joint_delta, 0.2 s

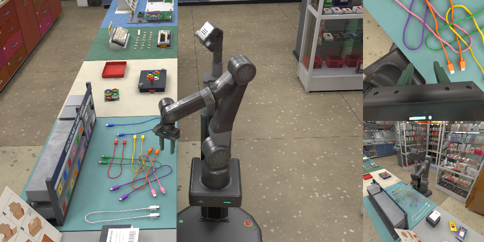R joints 72 -8 118 4 66 -47, 82 -233 77, 8 -5 -100, -44 -90 1, 46. Torso joints 315. Base. Camera 1596 -13 1228, -83 -8 -54, -8 100 -3

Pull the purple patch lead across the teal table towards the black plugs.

R369499511487479720501 B500500500
